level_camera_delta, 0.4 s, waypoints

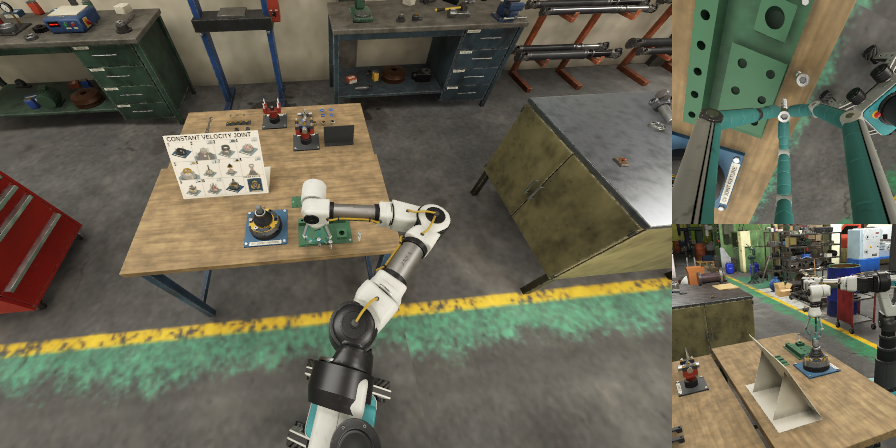R -72 911 531, 0 100 0, -5 0 -100, 10, tips 0 -11 198, 10 6 198, -10 6 199. Base. Head -76 56. Camera 987, 0 83 55, 100 0 0

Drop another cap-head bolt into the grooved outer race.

R417448523498516501499t500516494i478487490m523487489 B500500500
